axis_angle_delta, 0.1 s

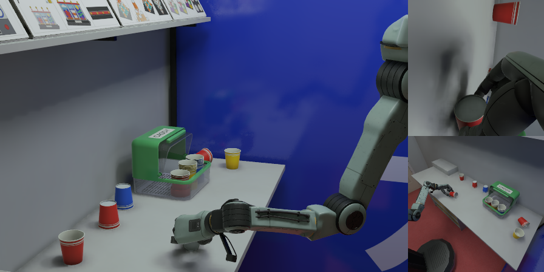R 584 311 34, 40 -69 -60, 87 50 0, 32, tips 19 20 149, 19 90 150, 8 52 87, -13 49 78. Base. Camera -158 1530 742, 48 -84 -26, -87 -50 1

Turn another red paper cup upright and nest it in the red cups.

position: 0.0 0.0 0.0; gripper: 3.4; thumb: 0.0 -0.1 0.0; index: 0.0 0.1 0.0; middle: 0.0 0.0 0.0; ring: 0.0 0.0 -0.1
